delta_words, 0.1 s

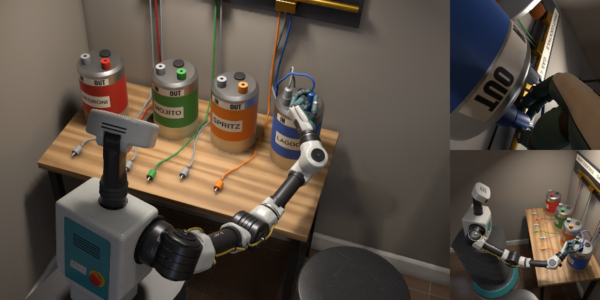R 303 1219 1515, 49 -32 81, -87 -22 44, 15, tips 11 32 123, 23 62 126, 5 61 125, -10 43 56, -22 42 51. Base. Camera 2242, 2 69 72, 100 -3 0

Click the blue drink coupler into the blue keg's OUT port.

R right 3 down 22 away 1 tipnear 1 tipleft 3 close 15t508534485i497478491m500485493r500499500l501499501 B500500500
